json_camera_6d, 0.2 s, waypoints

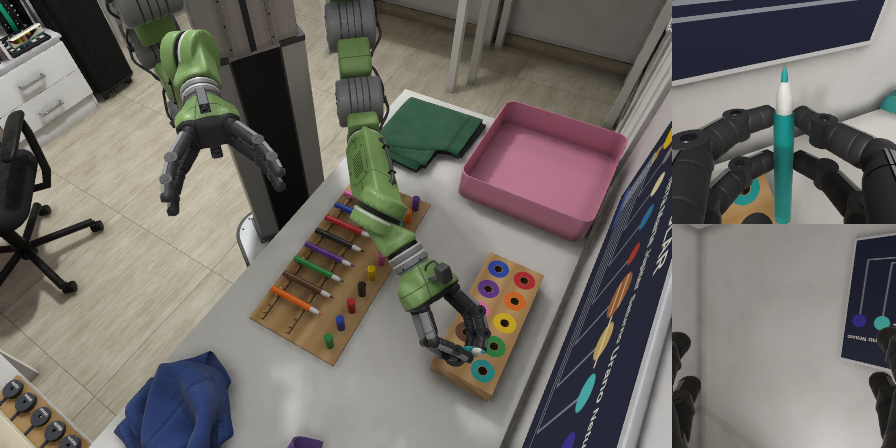R -150 -49 614, 32 85 -41, 94 -24 22, 126, tips 18 -74 147, 18 74 147, -18 74 147, -18 -74 147. L 202 193 696, 53 84 -13, -83 48 -28, 9, tips 18 12 146, 18 -13 146, -18 -12 146, -18 13 146. Base. Camera 1634, -7 -60 -80
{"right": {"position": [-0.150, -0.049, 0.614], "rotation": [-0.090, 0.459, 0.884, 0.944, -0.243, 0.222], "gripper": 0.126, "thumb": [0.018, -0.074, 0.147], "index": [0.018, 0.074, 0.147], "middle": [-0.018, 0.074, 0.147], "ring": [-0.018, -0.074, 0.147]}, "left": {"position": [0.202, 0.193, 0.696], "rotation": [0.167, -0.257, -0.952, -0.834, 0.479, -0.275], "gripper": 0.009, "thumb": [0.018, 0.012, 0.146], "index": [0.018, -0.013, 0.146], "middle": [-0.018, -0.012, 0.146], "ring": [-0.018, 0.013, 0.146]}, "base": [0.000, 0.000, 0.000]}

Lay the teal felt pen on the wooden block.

{"right": {"position": [-0.151, -0.049, 0.615], "rotation": [-0.090, 0.459, 0.884, 0.944, -0.242, 0.222], "gripper": 0.126, "thumb": [0.018, -0.074, 0.147], "index": [0.018, 0.074, 0.147], "middle": [-0.018, 0.074, 0.147], "ring": [-0.018, -0.074, 0.147]}, "left": {"position": [0.241, 0.189, 0.691], "rotation": [0.059, -0.423, -0.904, -0.833, 0.478, -0.278], "gripper": 0.000, "thumb": [0.018, 0.002, 0.142], "index": [0.018, 0.004, 0.139], "middle": [-0.018, 0.002, 0.139], "ring": [-0.018, -0.003, 0.139]}, "base": [0.000, 0.000, 0.000]}
